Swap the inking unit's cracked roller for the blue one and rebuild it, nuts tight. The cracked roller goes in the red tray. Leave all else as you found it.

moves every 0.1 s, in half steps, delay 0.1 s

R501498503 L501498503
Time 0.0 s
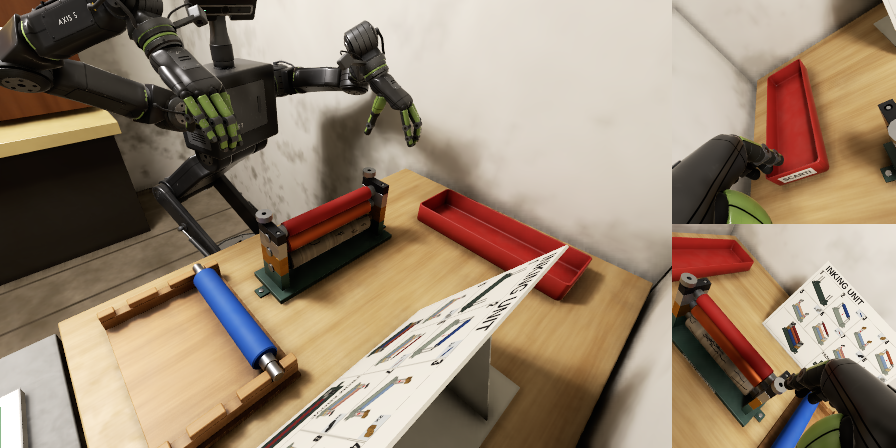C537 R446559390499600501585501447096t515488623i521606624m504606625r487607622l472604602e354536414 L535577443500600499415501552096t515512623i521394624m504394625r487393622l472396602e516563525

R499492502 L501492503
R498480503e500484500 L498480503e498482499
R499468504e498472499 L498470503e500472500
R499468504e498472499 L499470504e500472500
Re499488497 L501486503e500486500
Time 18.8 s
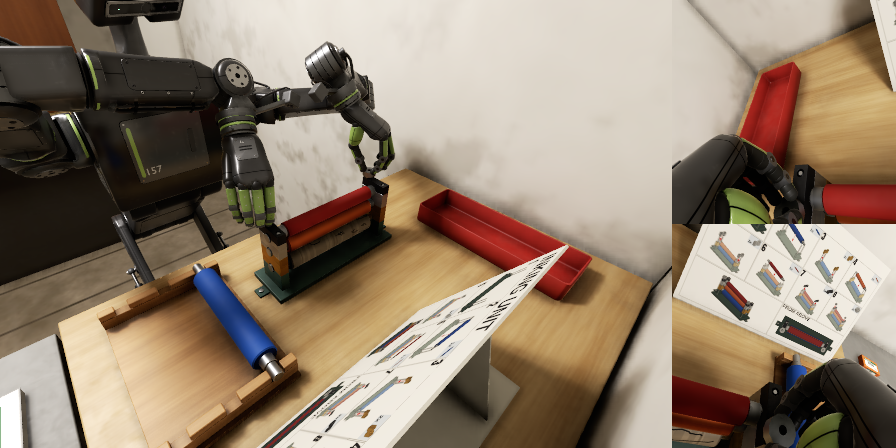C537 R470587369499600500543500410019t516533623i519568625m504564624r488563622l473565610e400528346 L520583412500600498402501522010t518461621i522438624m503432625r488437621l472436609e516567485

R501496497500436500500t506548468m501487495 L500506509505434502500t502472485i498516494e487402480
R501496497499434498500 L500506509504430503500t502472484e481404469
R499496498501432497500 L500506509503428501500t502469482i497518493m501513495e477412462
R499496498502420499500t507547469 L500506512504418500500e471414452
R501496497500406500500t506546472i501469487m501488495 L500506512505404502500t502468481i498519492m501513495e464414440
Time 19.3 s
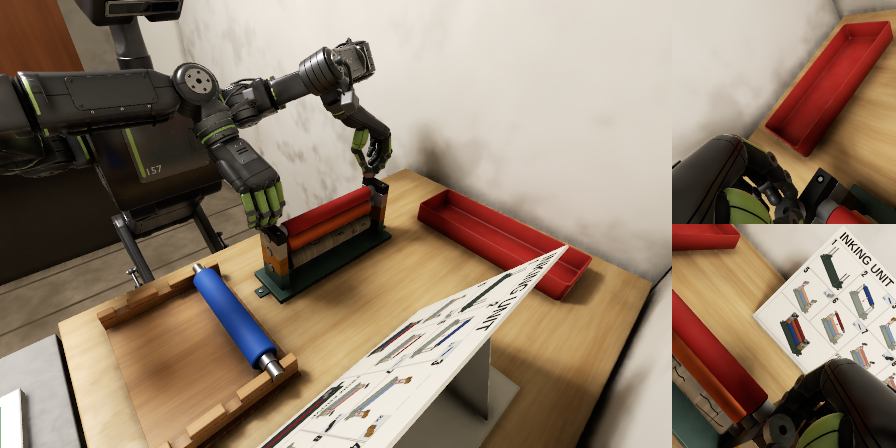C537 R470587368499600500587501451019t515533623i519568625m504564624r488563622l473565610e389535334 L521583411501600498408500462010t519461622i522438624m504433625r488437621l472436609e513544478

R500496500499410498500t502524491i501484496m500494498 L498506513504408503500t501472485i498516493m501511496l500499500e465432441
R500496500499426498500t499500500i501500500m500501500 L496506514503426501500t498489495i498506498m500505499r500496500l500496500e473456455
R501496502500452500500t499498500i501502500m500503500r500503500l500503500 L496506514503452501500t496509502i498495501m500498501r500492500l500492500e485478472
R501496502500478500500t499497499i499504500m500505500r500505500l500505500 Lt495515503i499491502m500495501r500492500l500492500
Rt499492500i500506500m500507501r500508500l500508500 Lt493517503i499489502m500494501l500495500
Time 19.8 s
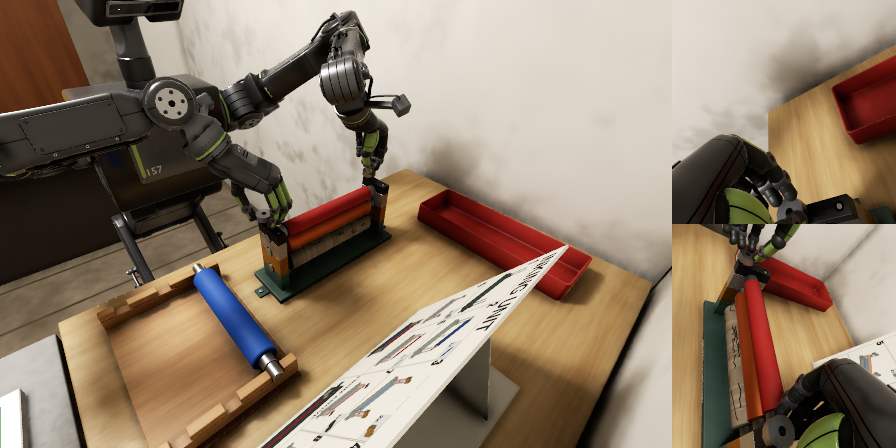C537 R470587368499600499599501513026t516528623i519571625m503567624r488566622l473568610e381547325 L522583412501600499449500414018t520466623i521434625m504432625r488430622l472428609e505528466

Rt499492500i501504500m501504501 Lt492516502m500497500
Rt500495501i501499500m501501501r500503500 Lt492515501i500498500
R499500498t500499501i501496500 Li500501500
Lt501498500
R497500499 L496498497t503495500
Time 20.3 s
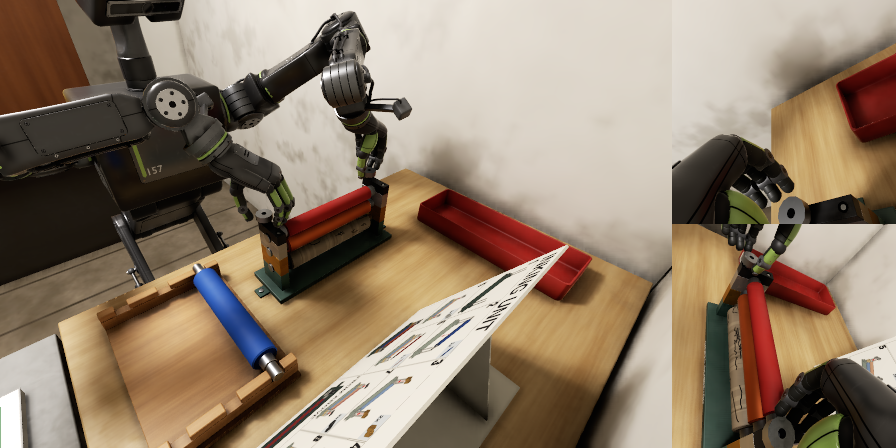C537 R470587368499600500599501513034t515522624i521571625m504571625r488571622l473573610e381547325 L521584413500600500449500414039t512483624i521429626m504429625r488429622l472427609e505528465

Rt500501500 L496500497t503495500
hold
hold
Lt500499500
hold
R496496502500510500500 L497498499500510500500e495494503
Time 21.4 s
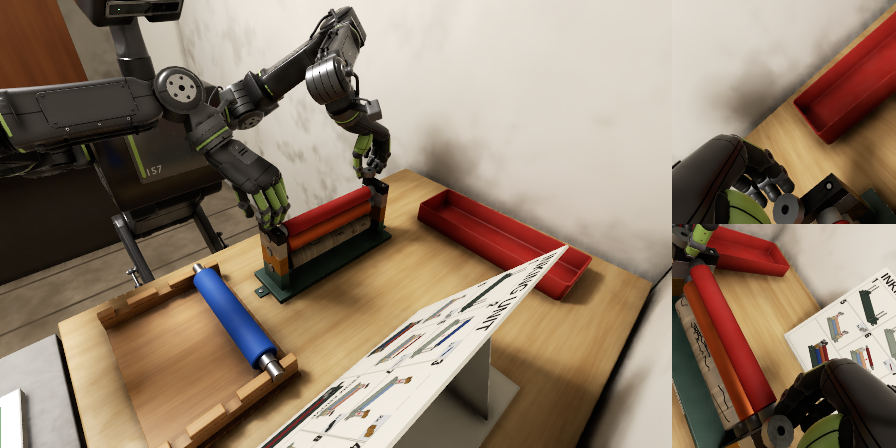C537 R470587368499600500594501466033t515523624i521571625m504571625r488571622l473573610e384540329 L521584411500600500415500447033t515478624i521429626m504429625r488429622l472427609e504527471

R500500500499614498500 L497498504498612501500
R500498500500614500500 L496498502500612500500
R500498500500612500500 L496498500500612500500
R499500498500612500500 L496498500500610500500
R497500499500608500500 L496498502500608500500e494570572
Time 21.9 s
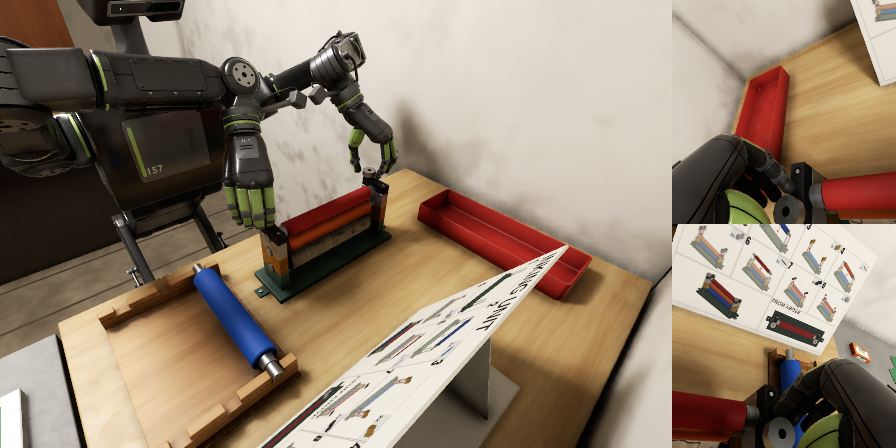C537 R471587368500600500519500402033t515523624i521571625m504571625r488571622l473573610e402529346 L521585412500600500411500546033t515477624i521429626m504429625r488429622l472427609e507541497

R497500499501602502500 L496498502501602502500
R497500499501592502500t500505500i500496500m500495500r500495500l500494500e549516551 L496496502498592501500t500495500i500506500m500507500r500505500l500505500
R497500499500562500500l500490500 L496498502498564501500m500510500
R497498499499528498500t500504500i500495500m500494500r500495500l500495499e514498522 L495498503498530501500t500495500i500507500m500505500r500505500l500505500
R496498500500496500500t500504500i501500500m500494500r500495500l500496499 L496496500500496500500t500495500i500502500m500499500r500505500l500505500
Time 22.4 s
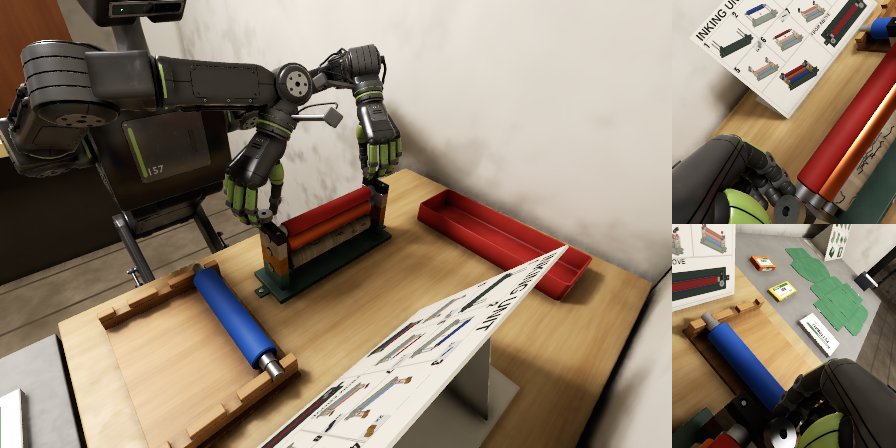C537 R471587368499600500446499416026t515527624i521568625m504567626r488567622l472566610e415532359 L521585413500600500467500595025t515474625i521433626m504435626r488433622l472431609e506554508

R496498502500468500500t501512497i500494499m500497499r500495500l500498500e491502484 L497498499500466500500t501486496i500509497m500504498r500507500l500507500
R496498502500436500500t504535486i499482494m500491496 L496498497502436499500t504464484i499521492m501512495
R497498499500412500500t504541479i499477491m500488494 L498498496502412499500t506458479i499525490m501515494
R496496500500398500500t504543475i499474489m501486493e442476452 L498496496502398499500t507458478i499526489m501515494
R495494498502390499500t505546471i499471487m501484492 L502496499501388497500t506456474i498528487m501518492
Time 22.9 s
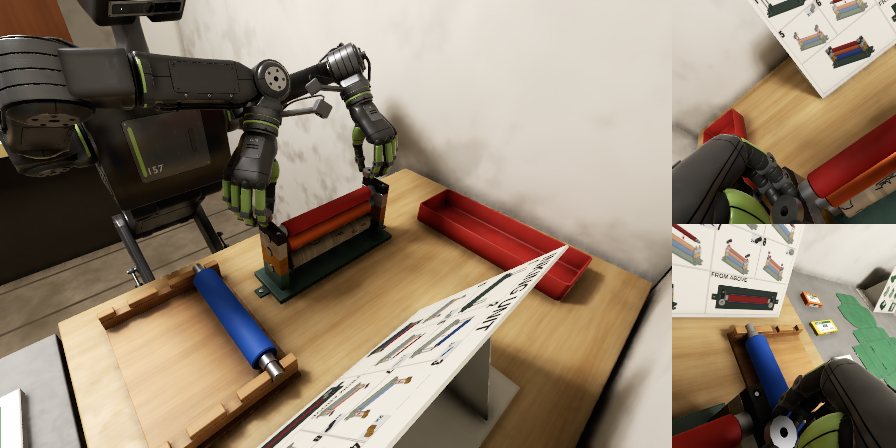C537 R471587368499600500503500400019t517532623i522566625m503565625r488561622l472564609e407529351 L520585412499600500420499559018t516468623i524437625m504434625r488440622l472438609e507547502

R495494498502386499500t505549467i498468485m502482491 L502496499501386497500t506455473
R495494496500386500500 L502496499502386499500t503462479i494520491e499432402
R496494497499386498500t502547470i499469486m502483493 L504496503500386500500t503462479e489436398
R496492497499386498500t501544472i498471487m501484493 L503496505502384499500t502464480
R496492497502392499500t500541476i498474489m501485493 L498496505502388499500t501467483i497518492m501518492e488470408
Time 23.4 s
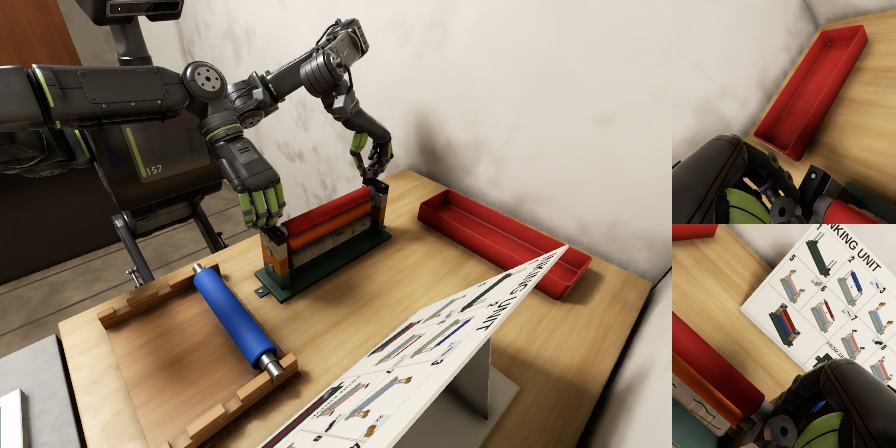C537 R470587368499600500583501443018t519532623i523566625m504566625r488561622l472564609e391533336 L521585411500600499404500471015t518466623i523439624m503433626r488440622l472439609e507533482

R496492497502398499500t499538479i497476490m501485493 L497496506502396499500t500471486i497516493m501517493e485476419
R497492499501416497500t499521492i497488496m500492497 L496496505501418502500t500485495i498508497m501509497
R499492498501450497500t503500500i498501500m500498500 L495496503501450502500t500501500i500501500m501500500
R498492496501486497500t503498500i500503500m500501500r500502500l500502500 L493496504501484502500t500502500i501499500m501498500r500498500l500498500
R499492498501516497500t502497500i500505500m500503500r500505500l500505500 L491496505499514503500t500504500i500497500m501496500r500495500l500495500e498494508
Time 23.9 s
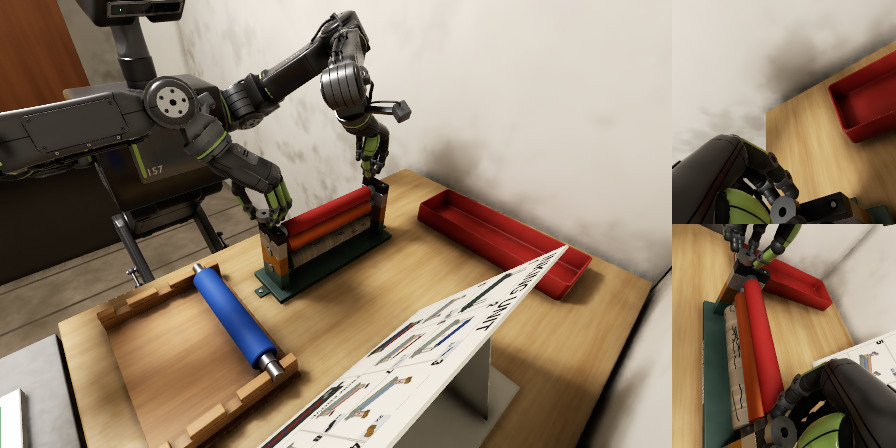C537 R470587368499600500599501510022t518530624i523566625m504567626r488562622l472564609e381546326 L522585411501600500447501415018t519468623i523438625m502432626r488440622l472438609e505528464

R497496499500546500500t499492499i499507500m500506499r500510500l500510500 L489498506499546503500t498508500i499493500m501494499r500489500l500490500e500496532
R498500501501576502500t497492500i499506500r500508500l500508500 L492498507499578503500t497509501i499492500l500490500e504504557
R499500503500598500500t497495501i499500500m500501500 L496500505499598503500t496508501i498494500m501500500e509518578
R502498504500608500500t498499501 L497498504499608503500t498503501i498497500
R501500502500612500500i499497500 L498500501499612503500t499500501i498501500m500503500
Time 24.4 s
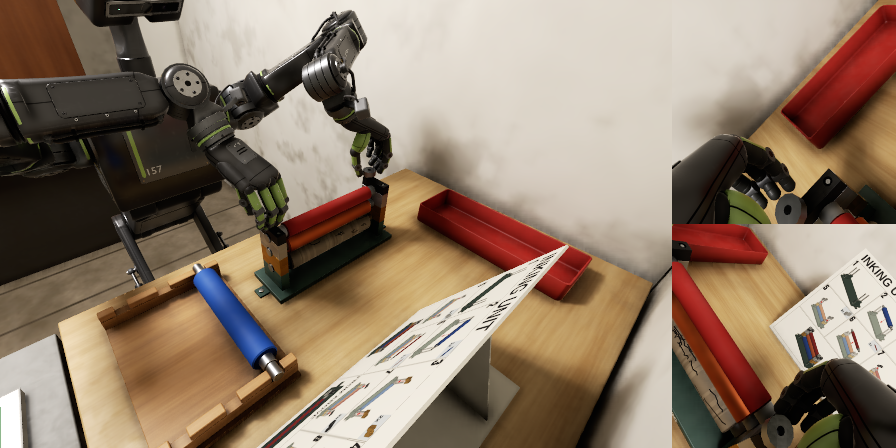C537 R470587368500600500587500451036t516521624i522573625m504572625r488571622l472573609e385537331 L521584412500600500408500461036t516478624i522428625m504427625r488429622l472427609e505529475

R500500500500614500500t499501500 L498500501498614501500e508560605
R500500500498614501500t499501500 L496498502500612500500
R498500501498612501500 L495498503500610500500
R497500499501608502500 L496498502499608503500
R497500499501604502500 L496498502499604503500e492558555
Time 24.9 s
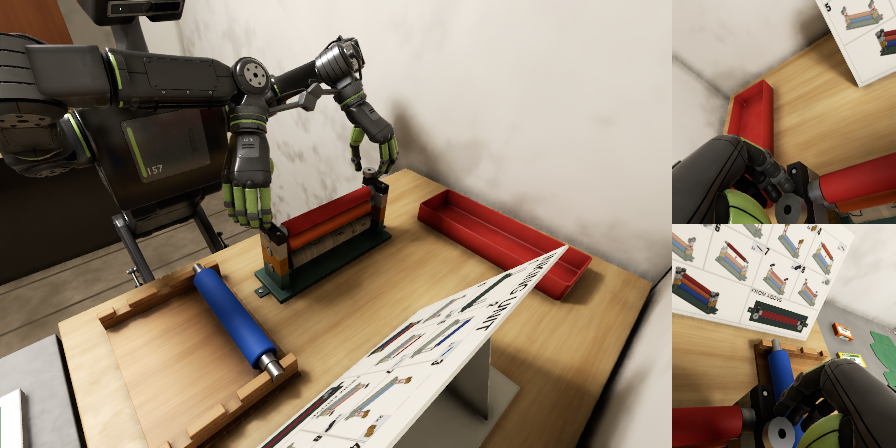C537 R471587368500600500493500400033t515523624i521571625m504571625r488572622l472574609e408529353 L521585413500600500426499567033t515478625i521429625m504429625r488429622l472426609e507549504

R497502499500596500500t500504500i500496500m500495500r500495500l500496500 L498496501498596501500t500494500i500504500m500505500r500505500l501505500
R497500499500568500500t500505500l500495500e535508538 L497496499497568499500
R497498499500534500500i500496500m500495500r500495500 L496498500498536501500i500505500m500505500r500504500l500505500
R496496500500500500500t500508498i500496499m500498499l500497500 L496498500500502500500t500495499i500502500m500500499r500504500l500505500
R496498500500474500500t503529489i499485495m500493497r500496500l500495500e493504488 L496498500500474500500t501483494i500508497m500503498
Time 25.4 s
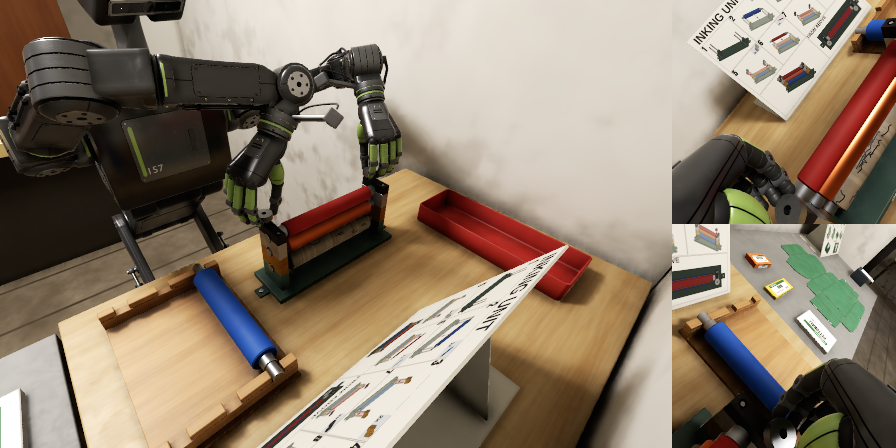C537 R471587368499600500445499417025t515526624i521567625m504566625r488566622l472569609e415531360 L521584413500600499468501595025t516473625i521432626m504434626r488434622l472432609e506554509

R496496500500442500500t504539482i499480493m500490496 L496498500502442499500t502472489i500514495m501506497l500502500
R495496498500416500500t504541479i499478491m500489495 L497498499502416499500m501507498
R495496498499398498500t505543477i499475490m501488495e443476454 L498496496502400499500t503474490i499515496m501509497
R494494497499390498500t504543476 L500496496499390498500t504468486i498519494m500511496
R492494498500386500500t501535482i500479492m501489496 L501496497499386498500t504466484i498520493m500512496
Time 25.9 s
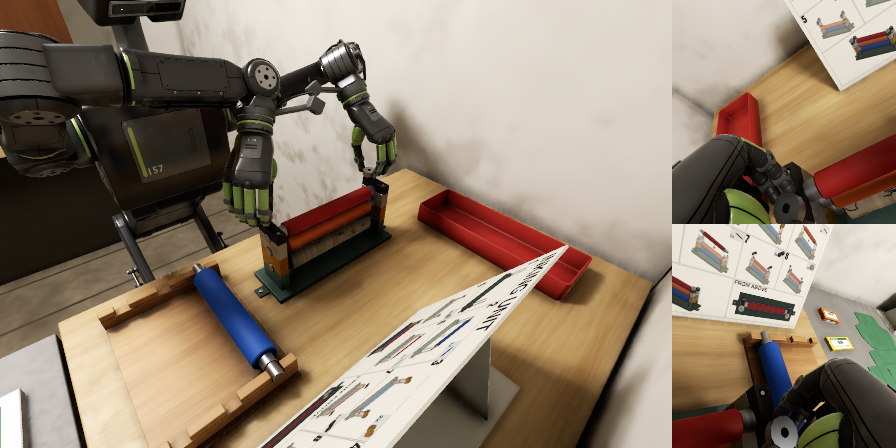C537 R471587368500600500509500400019t519532623i519566625m504565624r488563622l472564609e407529352 L521585413499600500416499555020t516469624i522433625m504433625r488437622l472435609e507548503

R494494497500386500500t498528487i501482494m501492497 L501496497502386499500t504463482i499522492m500513495r500502500l500502500
R494494497500384500500t495521492i501486496m501495498 L501496497502384499500t503468486i499519494m501511496e494434394
R495494496500386500500t494515495i501490497m501496499 L502496499502386499500t502473489i499515495m501510497
R495494496499390498500t493510497i500492498m500497499 L500496500502390499500t502479493i499511497m500507498e489464406
R495494496499394498500t494508498i500494499m500496499 L500496500502396499500t502485496i499508498m500505499e486474416
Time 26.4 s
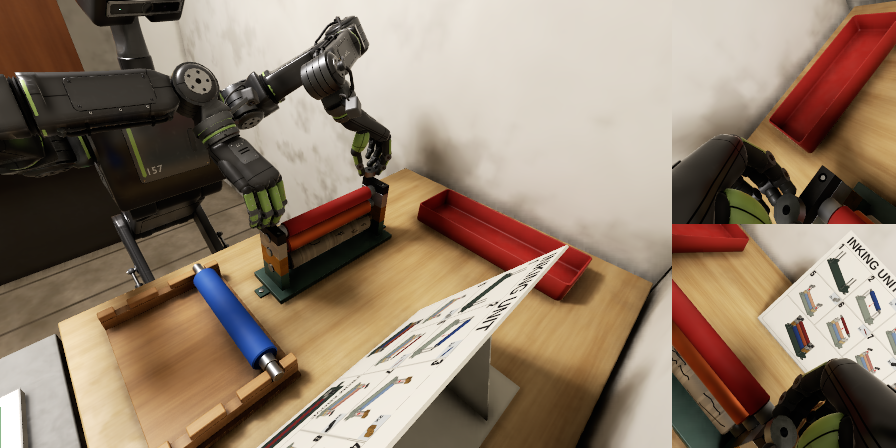C537 R470587369499600500594501466021t517530623i522566625m504566625r488563622l472564609e385538330 L521585412500600500415500447020t515469624i522434625m504434625r488439622l472437609e506530473

R495492496501410497500t498505499i500496499m500497499 L497496499502410499500t501492498i499505499m500503499e484478434
R497492495501442497500t501501500i500499500m500499500 L497496499500442500500t500498500i500501500m501501500e486484458
R498494496501472497500t502499500i500502500m500501500r500502500l500502500 L497496499500472500500t500501500i500499500m500499500r500498500l500498500
R497494499499490498500t500497500i500504500m500504500r500504500l500504500 Lt501503500i500497500m500497500r500496500l500496500
Ri500504500m500505500r500505500l500505500 Lt501507499i500495499m500495499r500491500l500491500
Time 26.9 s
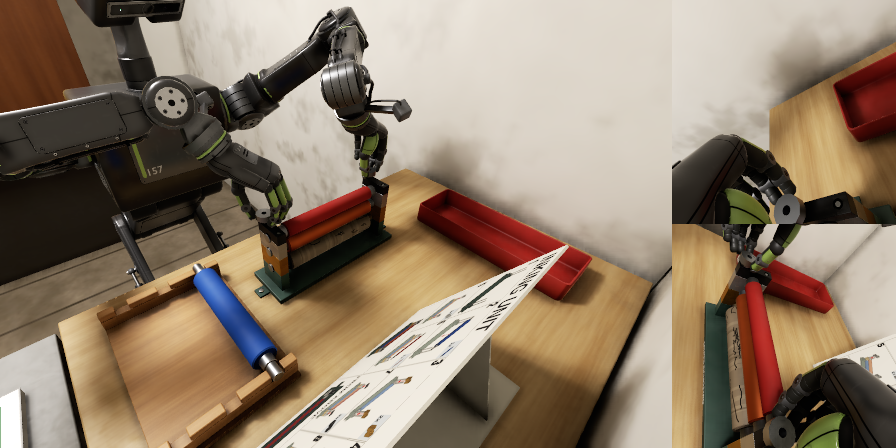C537 R470586368499600500599501512026t518528624i522569625m504568625r488565622l472566610e381547325 L521584412500600500449500414025t515472624i521432625m504431626r488437622l472435609e503526464

Rm500502500 Li500494499r500492500l500492500
Rt499497500i499499500r500505500l500506500 Lt500504500i500497500m500499500
Rt499497500i499499500 Li500501500m500501500
Rt498497500
R496498502 L497496504t500499500i500502500
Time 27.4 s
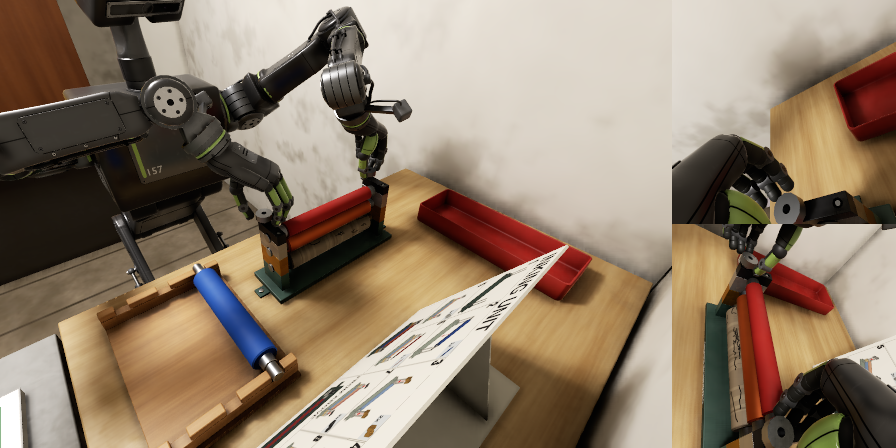C537 R470586368500600500599501512032t516524624i521570625m504570625r488571622l472574610e381546325 L521584412500600500448500414034t515478624i521428625m504429625r488429622l472427609e503526463

R497498504
hold
Rm500501500
L498498501500498500500
hold
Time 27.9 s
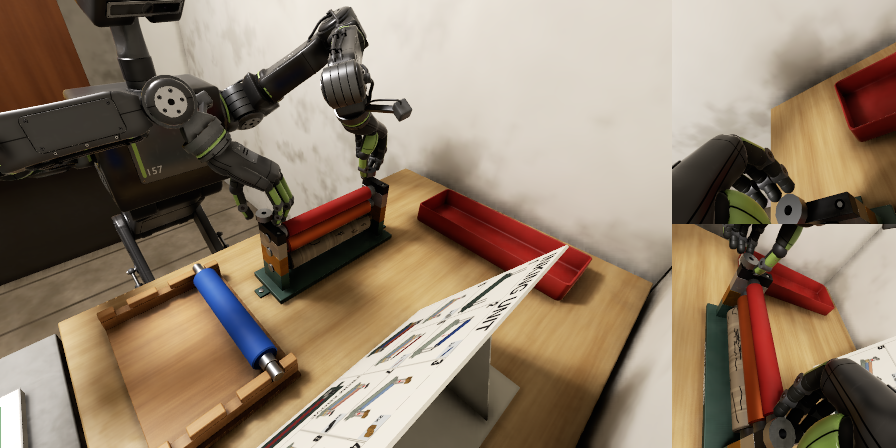C537 R470586368500600500599500512033t515523624i521570625m504571625r488571622l472574609e381546325 L521584412500600500449500414033t515477624i521429625m504429625r488429622l472427609e503526464

R497498499500508500500 L496498502500508500500
R497498499500522500500 L496498500500524500500
R496498502500548500500 L496496502498548501500e501496531
R497498504500576500500 L497496504498576501500
R499498503500596500500 L497498504498598501500
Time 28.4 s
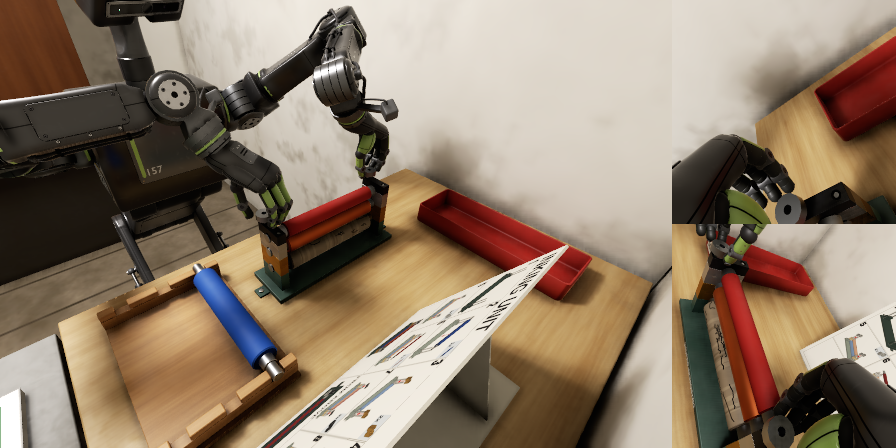C537 R470586368499600500598501479033t515523624i521571625m504571625r488571622l472574609e383540329 L521584412499600500423499436033t515477624i521429625m504429625r488429622l472427609e504526471

R499498503500608500500 L497498504500608500500e510530593
R501498502500614500500 L497498504500612500500
R501500502500616500500 L496498502500614500500
R501500502500614500500 L496498502498612501500
R498500501498610501500 L496498502499610503500
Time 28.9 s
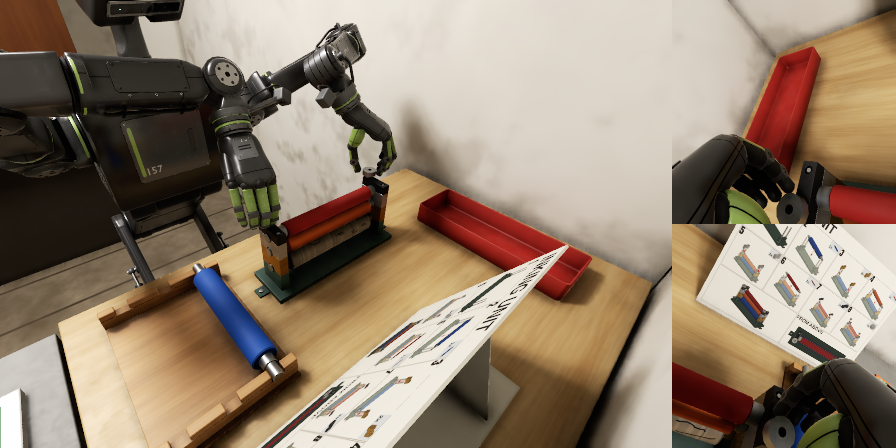C537 R470587369500600500542500409033t515523624i521571625m504571625r488571622l472574609e397530342 L521584413500600500403500523033t515477624i521429625m504429625r488429622l472427609e506536492

R497498499498608501500 L496498502501606502500
R497500499500604500500 L496498502500604500500
R497500499500596500500t500504500i500495500m500495500r500495500l500496500 L498498501498598501500t500497500i500503500m500504500r500505500l500505500
R497500499500568500500l500495500e534508541 L499498503498568501500t500496500
R497498499500536500500t500504500i500495500m500495500r500495500l500495500 L497496504498536501500i500499500m500505500r500505500l500504500
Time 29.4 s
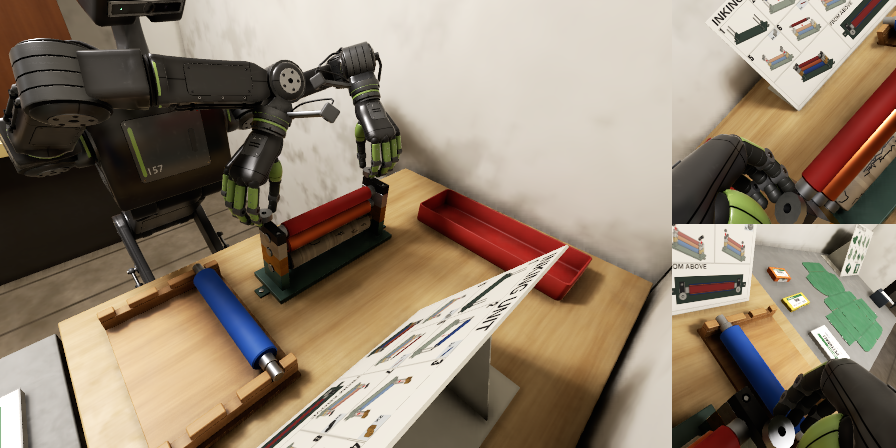C537 R471587368499600500452499412029t515525624i521569626m504569625r488569622l472572610e414531358 L521584413500600500460500592030t515476624i521430625m504431625r488431622l472430609e506554508

R496496500500500500500t500499500i500499500m500499500r500495500l501495500 L494496501500502500500t499497500
R496498502500472500500t501512497i500492498m500497499r500495500l501495500e494504485 L495498498502474499500t500497499i499503499m500501499r500502500l500502500
R496498502502442499500t503530489i499483494m500493497 L495498498502442499500t502479493i499513497m500506497
R496498500502416499500t505542479i499475490m501489495 L497498499502416499500t505461481i499524493m501512495e502464478
R496496500499400498500t504535483i499477491m501491496e444476456 L497496499499400498500t508451468i499531487m501516493
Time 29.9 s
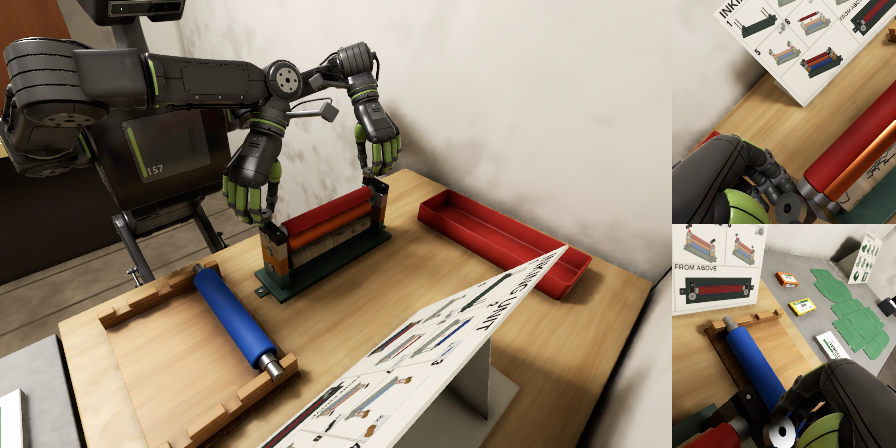C537 R470587369499600500481500402020t516531623i521567625m504564624r488562622l473564609e410530354 L521584413499600500435499576020t515468622i521431625m504434624r488436622l472433609e507551506

R497494499499392498500t503530487i499478492m501491497r500498500l500498500 L498496496501392497500t508453469
R497494499500388500500t503528488i499479493m500491497 L500496496501386497500t508453469i498534486m500518493r500503500l501503500
R497494499501388502500t502525490i500481494m500492497 L503496496500386500500t508456472i498532487m500517494e499426402
R497494499500388500500t501519494i500484496m500494498 L504496498500386500500t507460477i498527490m501514495
R497494499502388499500t500513496i500488497m500496499 L504496498502384499500t506465482i499523492m502511496e490448396
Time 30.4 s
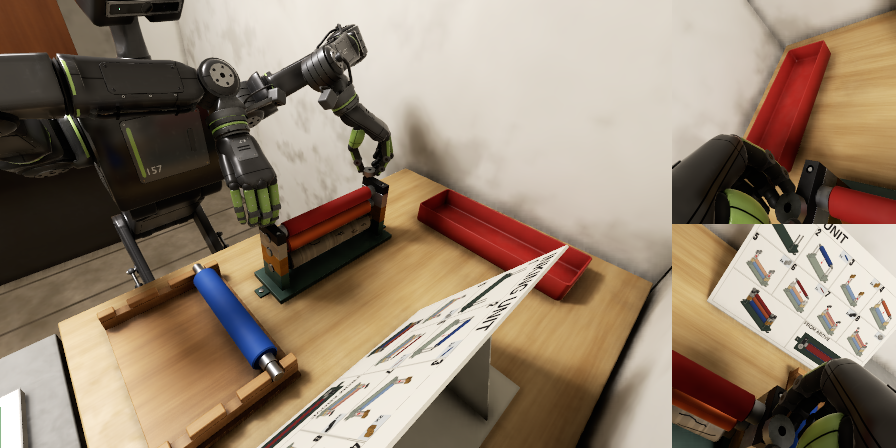C537 R470587368499600500574500432020t516531623i521568626m504564625r488560622l473562609e392532337 L520584412499600499401499485018t515467623i521432625m503436625r488438622l473436609e507534484

R498494501502390499500t500508498i500490498m500498500 L502496499502388499500t505472487i499519494m502508497
R498494501500396500500t499505499i500492498 L502498499502396499500t504479492i499514496m501506498e483468416
R498494501500414500500t500503499i500495499m500499499 L503498501500412500500t502488497i499508498m500504499e481470433
R496494502500444500500t500501500i500499500 L500496500500442500500t500497500i500502500m500501500
R497496504t500499500i500502500m500502500r500502500l500502500 L500498500t500501500i500498500m500499500r500498500l500498500
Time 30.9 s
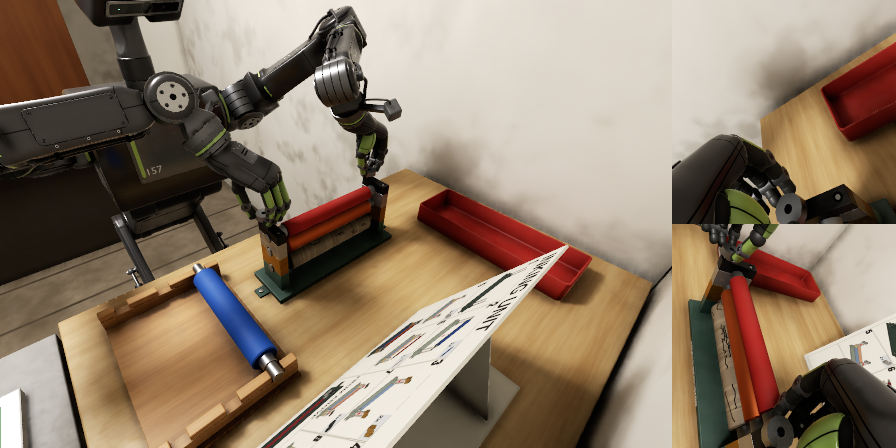C537 R470586368499600500600501508023t516529624i522568626m503565625r488560622l473562609e381546326 L521584412500600500445500417021t513469623i522432625m504434626r488439622l473436609e503526465

R497498504500510500500t500497499i500504499m500504500r500504500l500504500 L499498503498510501500t501502499i500496500m500497499r500496500l500496500
R497500504500540500500t500495499i500505499m500506500r500510500l500509500 L497498504498540501500t502507500i500494500m500495500r500491500l500491500
R497500504500572500500t500495500i499502500r500510500l500509500 L497498504498570501500t502507500i500496500m500495500r500492500
R499498503500594500500 L497498504499594503500t501505501i500501500m500498500e506512572
R501498502500606500500i500498500m501500500 L497498504501608502500
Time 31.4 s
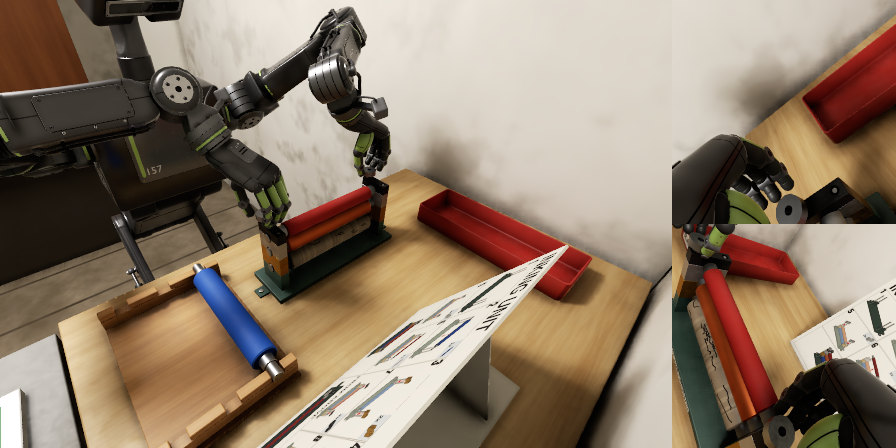C537 R470586368499600500596501473033t515524623i521573626m503571625r488570622l473572610e383541328 L521584412500600500420499441034t515477623i522426625m504428625r488430622l473428609e504527470

R501500502500612500500t500500501 L497498504500612500500t500500501
R501500502500616500500 L496500502498612501500i499501500e511560606
R500500500498614501500 L496498502498612501500e510582602
R497500499498612501500e574478580 L496498502500612500500
R497500499498610501500 L496498502500608500500
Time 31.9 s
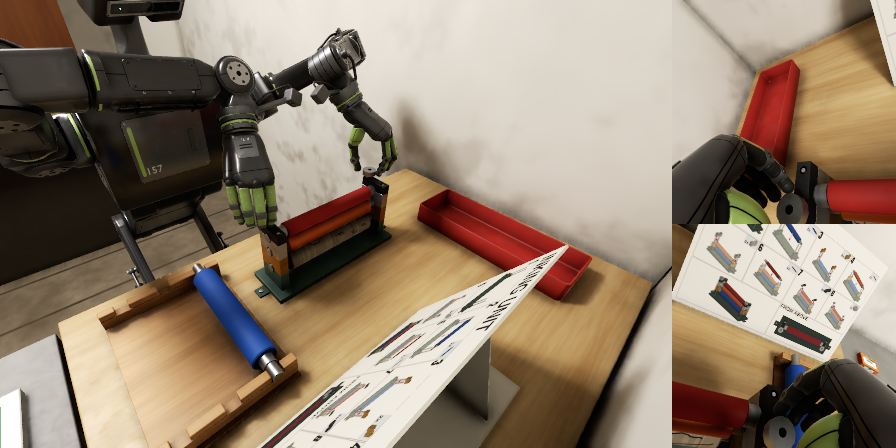C537 R470586368500600500527500404033t515523625i521571626m504571625r488572622l473573610e400529345 L521584413500600500408500539033t515477624i521429625m504429625r488429622l473427609e507540496

R497498499500604500500 L496498502501604502500
R497500499500600500500t500503500i500497500m500498500r500497500l500498500 L496498502499600503500t500497500i500502500m500502500r500502500l500502500
R497500499500576500500t500506500i500494500m500496500r500495500l500496500 L496498502498576501500t500495500i501500500m500505500r500505500l500505500
R498500501500542500500m500496500r500495500l500496500e522506527 L496496502498542501500t500495500
R496498500500506500500t500502499i500498499m500501500r500495500l500494500 L496496500500508500500t500498500i500501500m501500500r500505500l500504500
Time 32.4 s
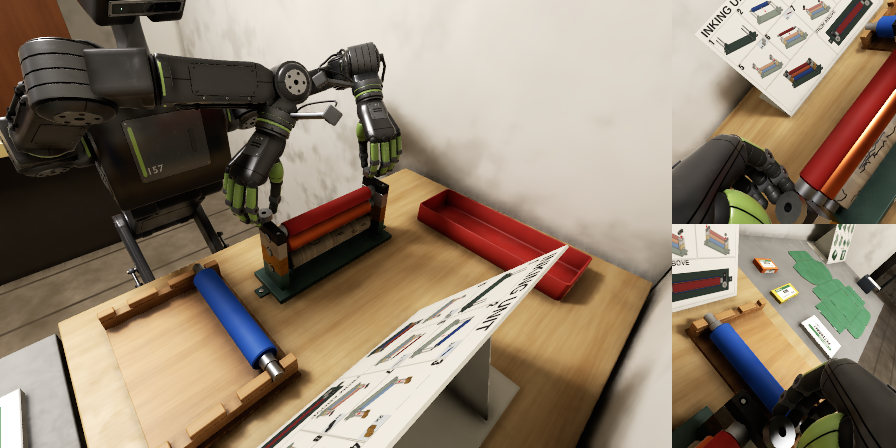C537 R471587368499600500446499416026t515527625i521569626m504568625r488568622l473570610e415531359 L521584413500600500466500594028t515474624i521429625m504432625r488432622l473431609e506555509

R496498502500478500500t501515495i499491497m500498499e494502489 L497498499500480500500t502483495i499510498m501503499
R496498500500446500500t503527490i499484495m500494498 L496498497500448500500t504464484i499521494m501509496
R496496500500420500500t504539481i499476491m500490496 L496498497502420499500t507455474i499527490m500514495e503468480
R496494500500404500500t507548470i499468486m500487494 L498496496502402499500t507455473i499527489m500514494
R495494498500394500500t506544473i498470487m501487495e436484446 L500496496501392497500t507455472i498528488m500515494e506432440
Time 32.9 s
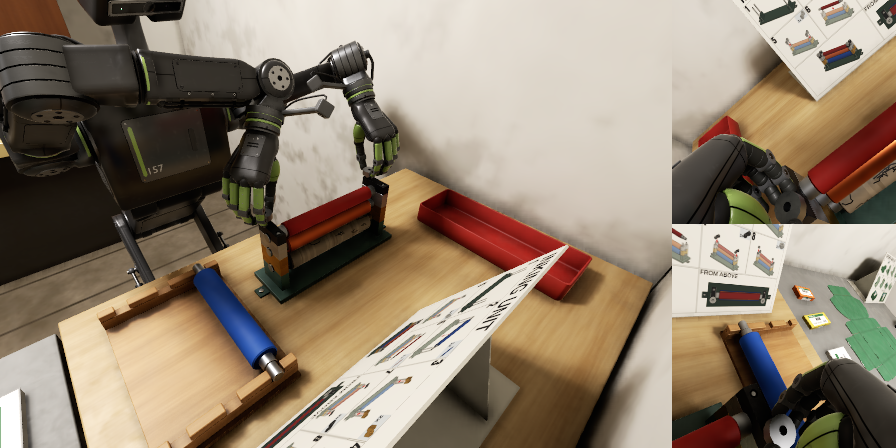C537 R471587369499600500486499401020t516533623i522568625m504566624r488564622l473565610e411530355 L520584413499600500431500573020t516467623i522432625m504432625r488436622l473433609e507552507

R495494496502388499500t504541477i498470488r500497500l500498500 L503498496501386497500t505458476i497528489m501517494r500503500l500503500
R495494496502386499500t502536481i500474491m502489496 L504496498501384497500t503464481i498523492m501515495e500424404
R498494496499386498500t500529486i495480493m501491497e426540420 L504496500502384499500t501471487i500520494m501511497
R498492497499386498500t503522491i491486495m500493498 L503498501502384499500t499478491i500515496m501509497
R497492495500390500500t503514496i496489497m501495499 L503498501502388499500t498485495i499510497m501506498e489462401
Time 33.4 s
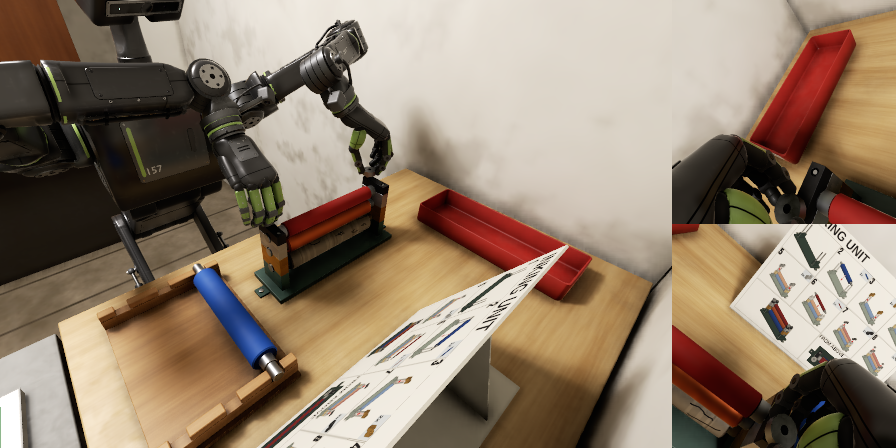C537 R470587369499600500578501437018t514533623i524566625m503567625r488561622l472563610e393532338 L520584412499600499402499478019t517468623i522433625m504433625r488439622l473436609e507534485

R498492496502394499500t502507498i497492498m502497499 L501498502504394498500t498490497i499507498m500505498e484466413
R498492496501406497500t500505499i498495499m501498500 L499498503504404498500t500494498i499504499m500503499e479468425
R499494498501436497500t499502500i500498500m500499500 L498498501502436499500t501497500i500501500m500501500
R499494498499466498500t498501499i501501500m499501500r500501500l500501500 L496496502500468500500t501500500i500498500m500499500r500499500l500499500
Rt498499499i501503500m499503500r500504500l500504500 L496498502500488500500t501502500i500497500m500497500r500496500l500496500
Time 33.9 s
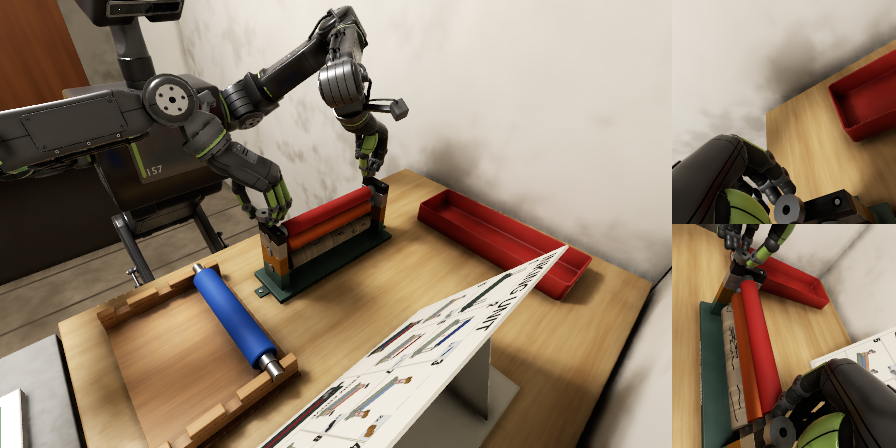C537 R470586368499600499599501511023t517529624i523568626m503567625r488561622l472563610e381547325 L521584412500600500448500415023t515471624i522432625m504432626r488439622l473436609e503526464

Rt498496499i501506500m500505500r500507500l500507500 Lt501505500i500495500m500495500r500493500l500493500
R497496499502500499500t498493500i499504500r500509500l500509500 Lt500507500i500495500m500497500r500491500l500492500
Ri499500500m501501500 Lt500505500i500498500m500500499
R498500501500504500500t500497501i498498500 L498498501500504500500i499502500
R498500501500518500500m501499500 L496496502500518500500m500501500
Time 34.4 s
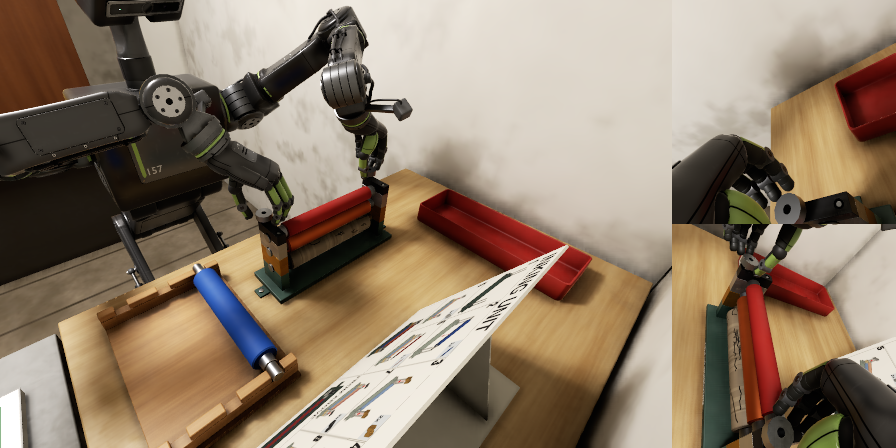C537 R470586368500600500599500512034t515522624i522572626m503571625r488571622l472573610e381547325 L521584412500600500449500414034t515477624i522427625m504429625r488429622l473427609e503526464

R496498502500536500500 L497496504498536501500
R497498504500566500500 L497498504498566501500e503500546
R499500503500590500500 L497498504500590500500
R500498504500604500500 L497498504500604500500
R499498503500612500500 L497498504498610501500e511542599
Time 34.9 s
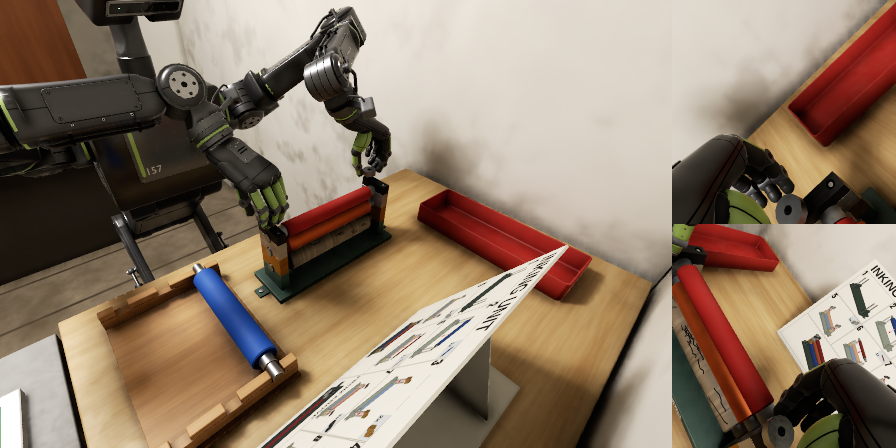C537 R470586368499600500586501449033t515522625i521571626m504571625r488571622l472574610e388536333 L521584412500600500407500464033t515477624i521430625m504429625r488428622l472427609e505529478

R501500502498614501500 L497498504498612501500
R501500502498614501500 L496498502500612500500
R498500501500612500500e572472581 L496498502500612500500
R497500499500610500500 L496496502500610500500
R497498499500606500500 L496496502500604500500
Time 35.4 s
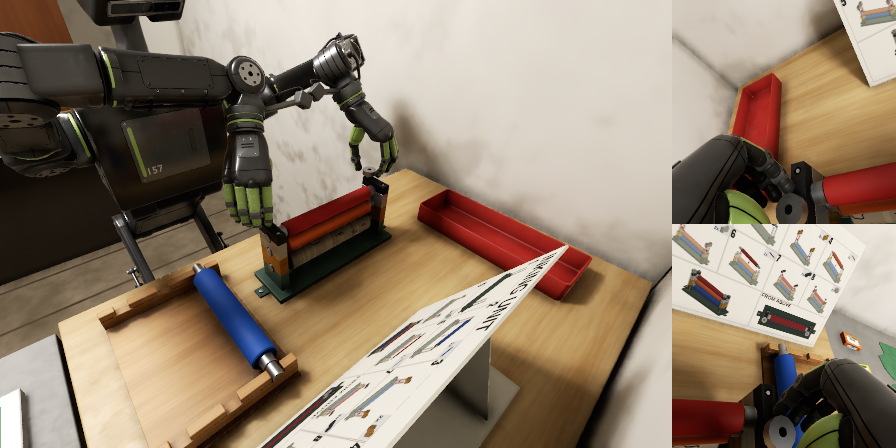C537 R470586368500600500500500400033t515522625i521571626m504571625r488571622l472574610e406528352 L521584413500600500421500561033t515477624i521430625m504429625r488428622l472427609e507547503

R498500501500600500500 L496498502501600502500
R499500498500580500500t500506500i500494500m500495500r500495500l500496500 L498498501499582503500t500496501i500505500m500505500r500505500l500505500
R497500499500548500500e525508529 L497498504498550501500i501500500
R496498500500514500500t500501500i500498500m501500500r500493500l500494500 L496498502499514498500t500496500i500499500m500505500r500505500l500505500
R495498503500484500500t501512497i500493498m500499499l500494500e497502495 L496496500500486500500t500495498i500505499m500501499r500505500l500505500
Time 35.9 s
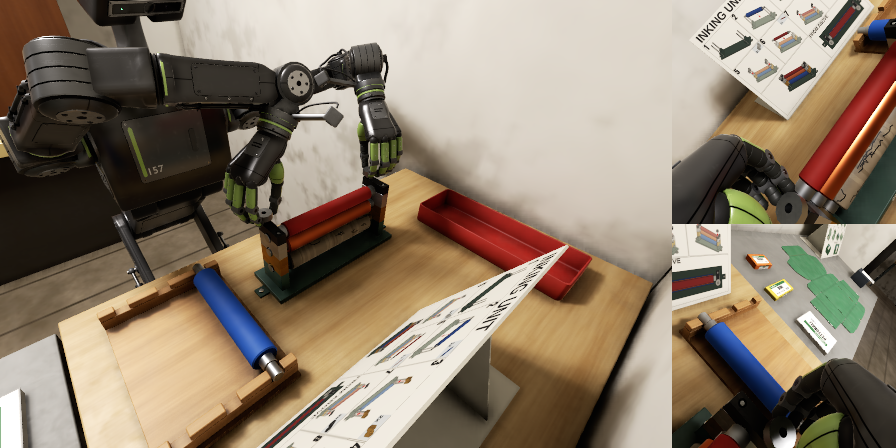C537 R471587368499600500445499417026t515526625i521567626m504567625r488566622l472569610e415531361 L521584413500600499467500594027t516474625i521429626m504433626r488433622l472432609e506555509

R496498500500454500500t502520493i499488496m500497498 L495496498500456500500t502477492i499515496m500506497
R496498500500424500500t502526490i499484494m500494497 L496498497502424499500t504461481i499525492m501512495l500502500
R496496500502404499500t501519494i499487496m500497499 L496498497502404499500t508451468i499532486m501516493e505452463
R496494497502394499500t502522492i500483495m500496499e438482445 L498496496501394497500t508455472i499531487m501514494
R496494497500390500500t502528488i500479493m500494498 L500496496501388497500t509455472m501515494
